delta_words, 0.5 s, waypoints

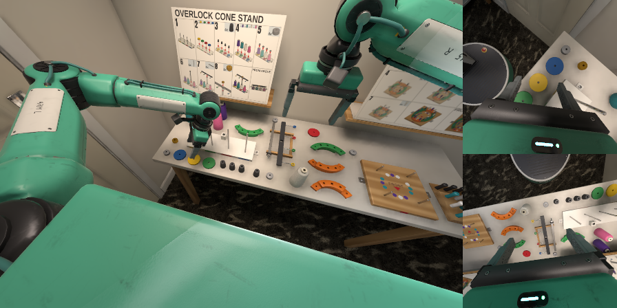R 205 273 324, 0 100 0, -96 0 27, 110. L -164 496 390, -45 88 -12, -26 0 97, 76. Base. Camera 589, 0 81 58, 100 0 0

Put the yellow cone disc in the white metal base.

R right 0 tipaway 0 L right 1 down 37 near 3 cw 1 close 7 B500500500
